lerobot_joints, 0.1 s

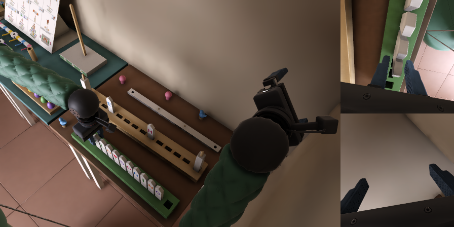R joints 14 10 11 137 14 -80 41, 705 -355 499, 95 -1 -32, -21 -77 -61, 110. L joints 42 45 -82 126 47 -88 -11, 475 113 95, 0 0 -100, -100 0 0, 28. Torso joints 901. Camera 257 -351 919, 47 33 -82, 63 -78 5
{"right_j1.pos": 13.8, "right_j2.pos": 10.5, "right_j3.pos": 10.9, "right_j4.pos": 137.2, "right_j5.pos": 14.3, "right_j6.pos": -80.0, "right_j7.pos": 40.5, "right_grip.pos": 100, "left_j1.pos": 42.4, "left_j2.pos": 44.7, "left_j3.pos": -82.3, "left_j4.pos": 125.7, "left_j5.pos": 47.3, "left_j6.pos": -87.8, "left_j7.pos": -10.6, "left_grip.pos": 26, "t1.pos": 901.0}

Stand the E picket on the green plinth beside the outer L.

{"right_j1.pos": 14.0, "right_j2.pos": 10.5, "right_j3.pos": 10.9, "right_j4.pos": 137.2, "right_j5.pos": 14.3, "right_j6.pos": -80.2, "right_j7.pos": 40.6, "right_grip.pos": 100, "left_j1.pos": 43.9, "left_j2.pos": 45.0, "left_j3.pos": -82.3, "left_j4.pos": 127.3, "left_j5.pos": 48.7, "left_j6.pos": -88.8, "left_j7.pos": -9.8, "left_grip.pos": 26, "t1.pos": 900.1}
